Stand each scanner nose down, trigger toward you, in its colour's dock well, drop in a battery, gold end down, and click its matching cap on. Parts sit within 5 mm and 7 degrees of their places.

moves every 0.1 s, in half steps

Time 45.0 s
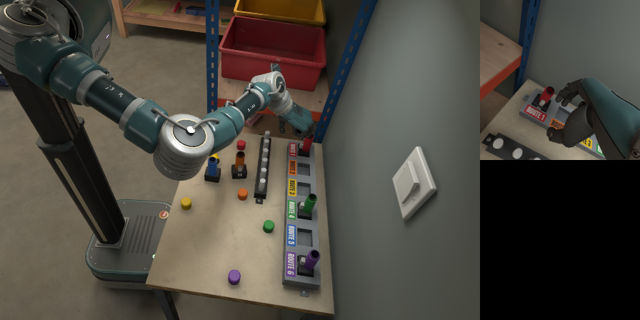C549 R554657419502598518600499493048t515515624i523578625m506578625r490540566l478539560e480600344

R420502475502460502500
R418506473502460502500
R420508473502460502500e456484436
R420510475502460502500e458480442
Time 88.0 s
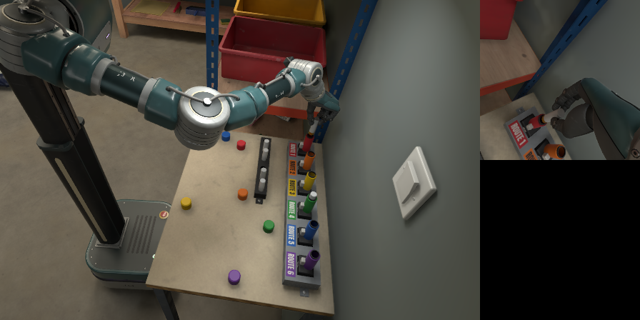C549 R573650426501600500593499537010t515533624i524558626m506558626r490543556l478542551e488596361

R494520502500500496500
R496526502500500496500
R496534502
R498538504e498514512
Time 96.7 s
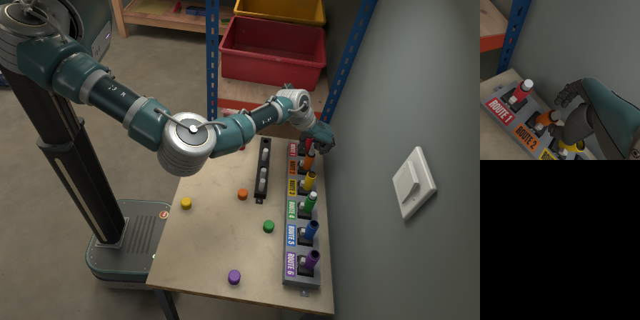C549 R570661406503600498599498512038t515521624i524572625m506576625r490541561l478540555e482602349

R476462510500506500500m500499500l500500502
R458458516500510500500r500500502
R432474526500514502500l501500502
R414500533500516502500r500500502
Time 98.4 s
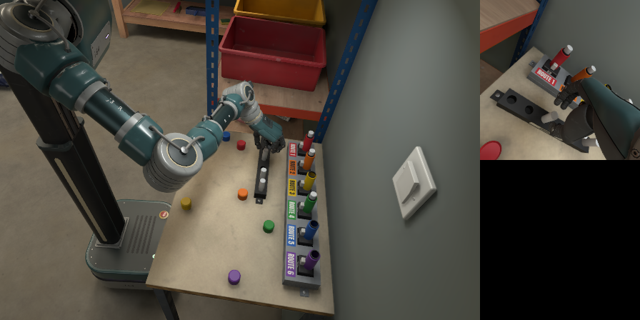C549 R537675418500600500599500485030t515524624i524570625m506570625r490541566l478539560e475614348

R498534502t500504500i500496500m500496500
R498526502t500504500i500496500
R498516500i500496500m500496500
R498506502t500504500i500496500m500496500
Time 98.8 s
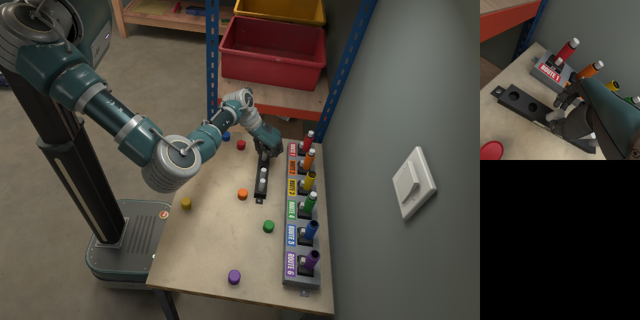C549 R537680418500600500599500485022t515528624i524565625m506566625r490541566l478539560e474617349

Rt500504500i500496500e504494500
Ri500496500m500496500
Rt500504500i500496500m500496500
Rt499504500i500496500
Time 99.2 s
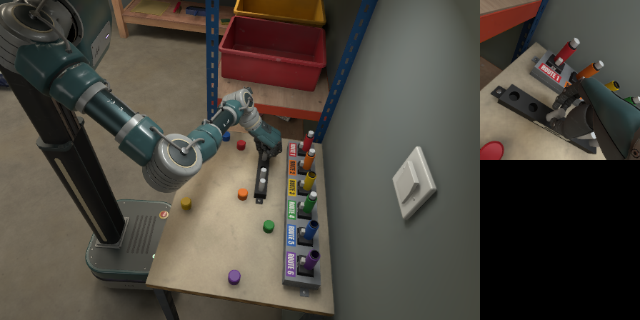C549 R537680418500600500599500485013t516532624i524560625m506561625r490541566l478539560e474616349

R498498500t499504500i500496500m500496500
R498490500t500499500i500495500m500499500
R500480502t500502499i500499500
R502460500t501508498i499498499m500498499r500500499l501500499
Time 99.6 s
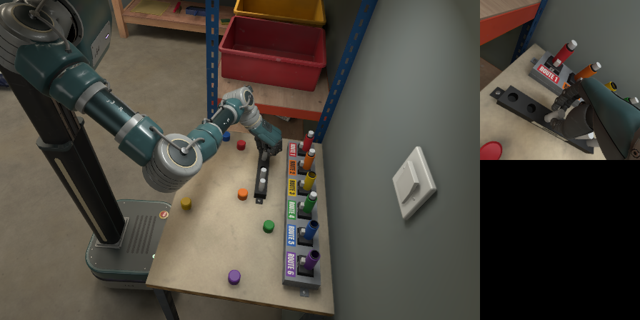C549 R537677418500600500599500485012t515532625i524558626m506560625r490541566l478539560e474615349

R504442496t501514496i499497498m500496498r500500497l501500497
R516428480t501510497m500497498
R530424466t501509497m500496498r500500497l501500497e510456472
R548428448m500495498r500500497l501501497e508450466
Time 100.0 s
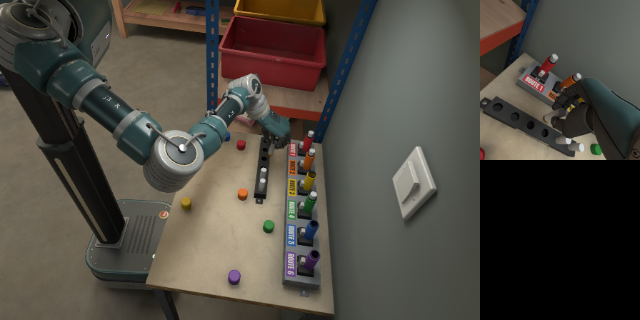C549 R542663413500600500599500486010t515535624i524559625m506561625r490541562l479539556e476609345

R560434436
R567444426r500500497l500500498
R571450424l500500498
R571462424r500501497l500500498
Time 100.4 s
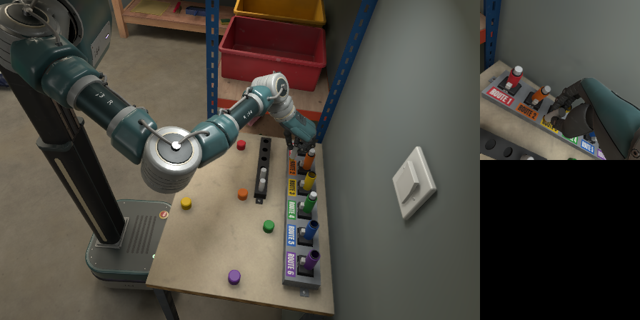C549 R556652397500600500599500485010t515535624i524558625m506561625r490540559l479540553e476601338

R569472426
R554486438
R540492454t501511497i499494498r499501498l500501499e502486496
R520498476t501512496m500494498
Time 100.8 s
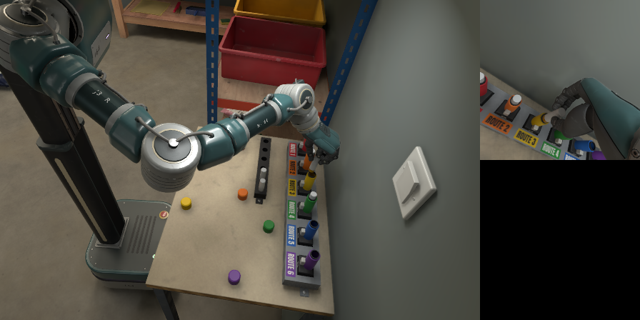C549 R567649385500600500599500486009t515535624i524558625m506561625r490542557l479540552e477597337

R506500492
Rr500501499l500501499
hold
hold
R496500504498500498500
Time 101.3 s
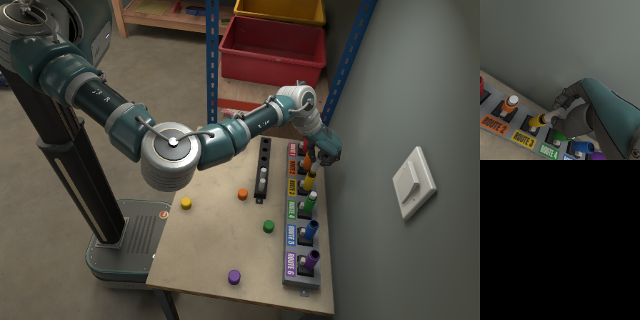C549 R567649385500600500599500485009t515535624i524558625m507561625r490543556l478541551e477597337

R496504506496500496500
R494510506496500494500
R494516506496500494500
R494526502
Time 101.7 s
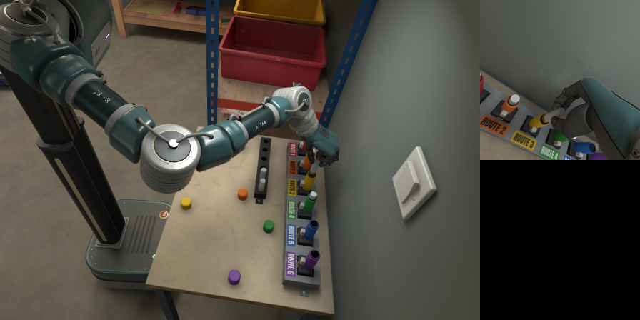C549 R567652385504600497599496485009t515535624i524558625m507561625r490543556l478541551e476598337

R496532502498500496500
R498538502
R498540504
R498530504m499493497
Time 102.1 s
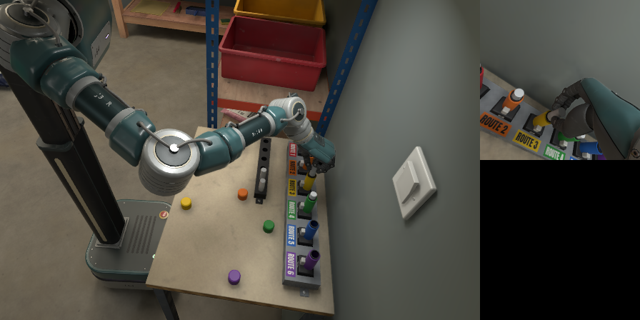C549 R567659385505600496599494485009t515535624i524558625m507561625r490543556l478541551e476602338

R496520502
hold
hold
hold
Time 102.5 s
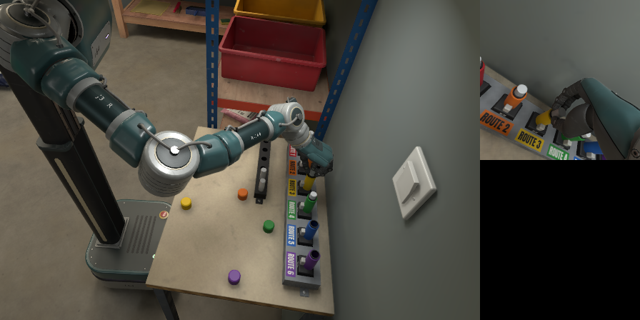C549 R566662385505600496599494485009t515535624i524558625m506560625r490543556l478541551e475603338

hold
Ri498493498
hold
hold
Rt501512496
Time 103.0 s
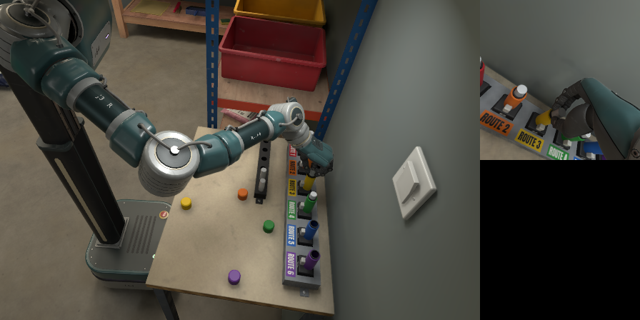C549 R566662385505600496599494485009t515535624i524558625m506560625r490543556l478541551e475603338

hold
Rt500508498i499496498m500495498
hold
Rt500504499i500498499m500498499
R498500502t500501500i500500501m499500500
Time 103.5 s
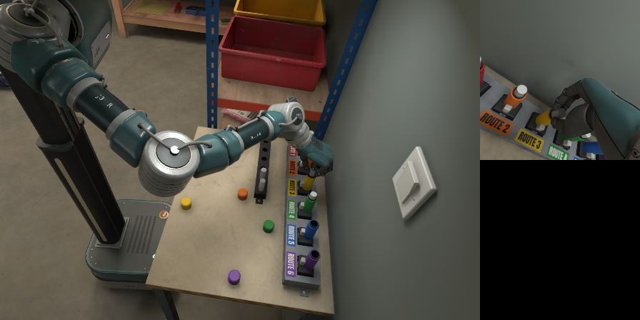C549 R566662385505600496599494485010t515534624i524558625m506560625r490543556l478541551e475603338

Rt500500499i500501501m500501500
Rt500499500i500502500m500502500
R498500502t500498500m500502500
Rt500497500i500503500m500503500
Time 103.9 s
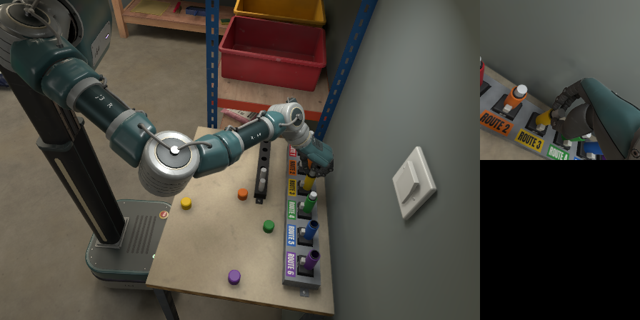C549 R567662385505600496599494485014t515532624i524560625m506563625r490543556l478541551e475603338

Rt500492500i500510500m500508500r500500503l500499503
R498498502t500489500i500512500m501510500r500499504
R498490504r500498507l501498506
R496480504l500499504
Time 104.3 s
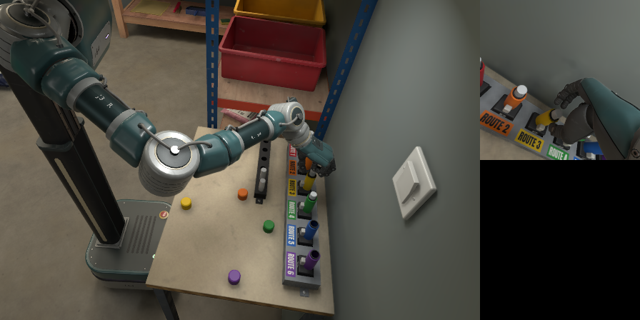C549 R567661385505600496599494485035t515522624i524572625m506573625r490541561l478540555e475603338

R486468506500502502500m500501500r500500504l500500503e502482490
R468458510502506502500r500500502l500500502
R446466520502512502500r500500502
R422486527502516502500
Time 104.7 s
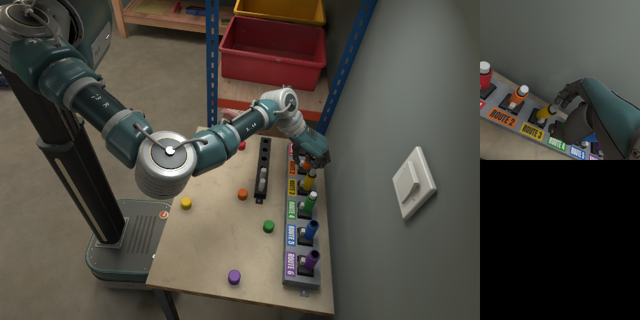C549 R559655388504600497598495480037t515521624i524573625m506573625r490541564l478539558e474600335

R408516533502518504500r500500502l501500501
R406540533502520504500r500499501l501500501e482530496
R412558531502520504500e484534504
R424564527502518504500
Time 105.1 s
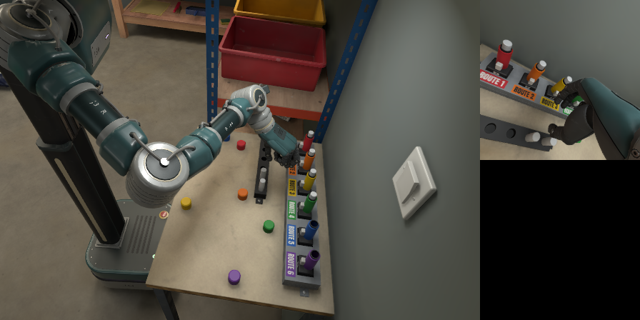C549 R541663394502600499594498466037t515521624i524573625m506573625r490540566l479539559e471606334

R442558522502514504500
R464540516502510502500
R482522508500506502500
R492510504
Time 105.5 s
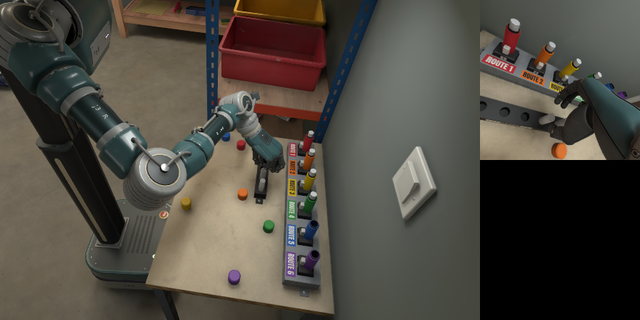C549 R534671397500600500592500460037t515521624i524573625m506573625r490540566l479539559e468612336

hold
hold
hold
R498504502t500505500i500495500m500495500
R498512502
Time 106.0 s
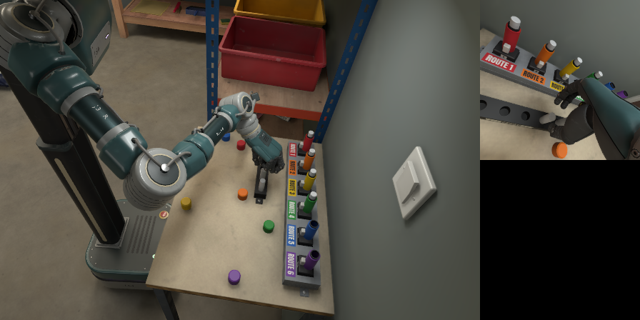C549 R534672397500600500592500460033t515523624i524570625m506571625r490540566l479539559e468612336

R496526504i500495500m500495500
R498534504t500504500i500495500m500495500
R498532502t500504500i500495500m500495500
R498524500i500495500m500495500
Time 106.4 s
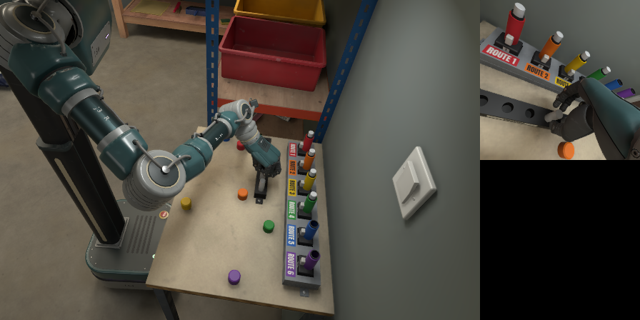C549 R534678397500600500592500460021t515528624i524564625m506564625r490540566l479539559e468615337

R498512502t500504500i500495500m500495500
R498504502t500504500i500495500m500495500
Rt500504500i500494500m500495500
Rt500504500i500494500m500495500
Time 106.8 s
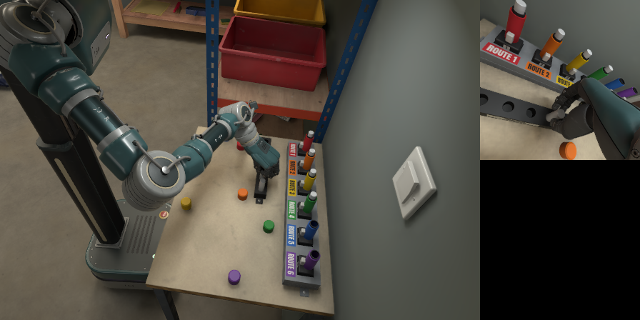C549 R534679397500600500592500460012t515531625i524558626m506559626r490540566l479539559e467616338

Rt500499500i500494500m500499500
Rt500502499i500498499m500499499
R498492502t501508498i499497498m500497498
R498482502t501514496i498496498m500494498r500500497l500500497e506488494
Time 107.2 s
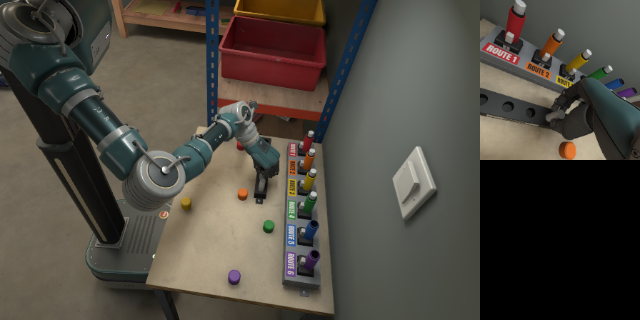C549 R534679397500600500592500460010t515532624i524556625m506558625r490540566l479539559e467616338

R500460500t501512497m500495498e508478490
R502442496r500500497l501500497e508472486
R506424486r500500497l501501498e506466478
R512414474t501510497r500500497l501501498e504460472
